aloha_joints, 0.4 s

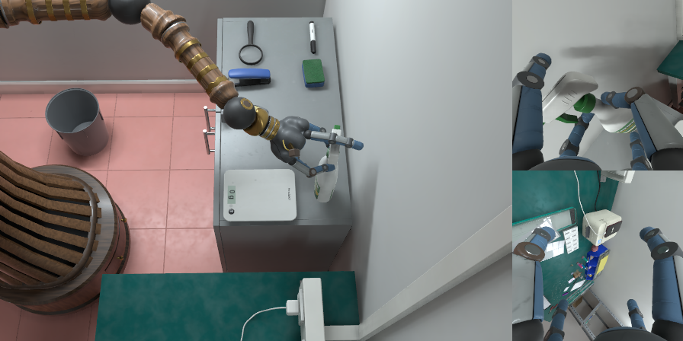R joints 98 75 -83 118 37 -66 68, 661 -715 271, 70 -42 -57, 34 -51 79, 195, tips 0 -110 179, 109 0 179, 0 109 179, -109 0 179. L joints 13 87 -100 64 -147 38 -19, 1058 -64 234, 86 -24 -45, -27 -96 0, 23, tips 0 22 177, 116 0 177, -1 -21 178, -119 0 176. Torso joints 287. Camera 840 -670 1470, 1 42 -91, 100 -1 1
[0.224, 1.527, -1.746, 1.125, -2.574, 0.659, -0.324, 0.12, 0.000, 0.022, 0.177, 0.116, 0.000, 0.177, -0.001, -0.021, 0.178, -0.119, 0.000, 0.176, 1.714, 1.303, -1.449, 2.058, 0.644, -1.159, 1.189, 1.00, 0.000, -0.110, 0.179, 0.109, 0.000, 0.179, 0.000, 0.109, 0.179, -0.109, 0.000, 0.179, 0.287]

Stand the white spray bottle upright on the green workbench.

[0.285, 1.535, -1.726, 1.359, -2.641, 0.772, -0.260, 0.04, 0.000, -0.001, 0.163, 0.116, 0.000, 0.177, 0.001, 0.015, 0.153, -0.119, 0.000, 0.176, 1.714, 1.302, -1.449, 2.057, 0.644, -1.158, 1.189, 1.00, 0.000, -0.110, 0.179, 0.109, 0.000, 0.179, 0.000, 0.109, 0.179, -0.109, 0.000, 0.179, 0.287]
